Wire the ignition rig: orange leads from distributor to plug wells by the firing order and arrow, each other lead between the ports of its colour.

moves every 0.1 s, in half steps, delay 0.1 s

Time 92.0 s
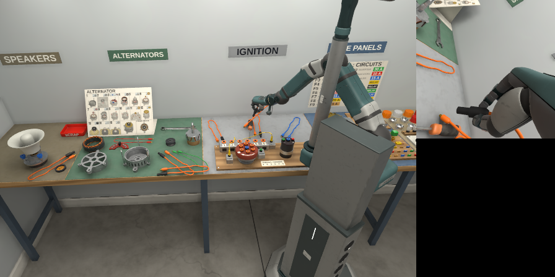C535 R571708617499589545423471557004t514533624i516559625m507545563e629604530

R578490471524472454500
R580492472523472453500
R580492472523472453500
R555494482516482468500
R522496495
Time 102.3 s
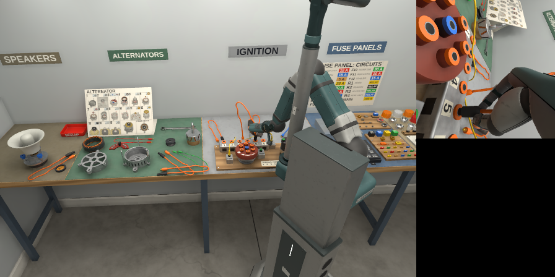C535 R566729584516581556411488544000t514535624i516557625m506544571e601606515

R504516495m500500497
R505520494t507538478m500500497
R503524493
R503526493m500500497
R503528493
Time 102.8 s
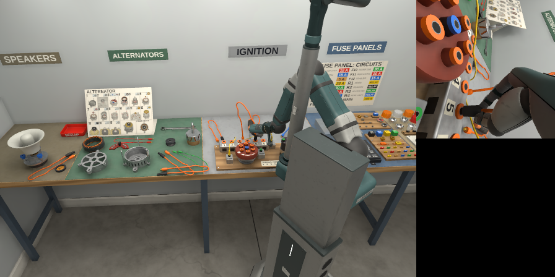C535 R566730583516581557411486544000t513537623i516559625m507544567e601607516

R505528494m500500497
R508526493
R509522491
R507522490m500501498
hold
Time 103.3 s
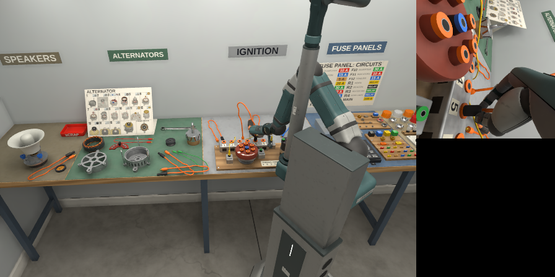C535 R566732583516580557412486544000t513539622i515560626m507544564e600608517

hold
R504520491
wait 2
R502510496t504520492i504477490
R501500498t499500500i500499500
R501500498t499498500i499503500
Rt499496500i498504500
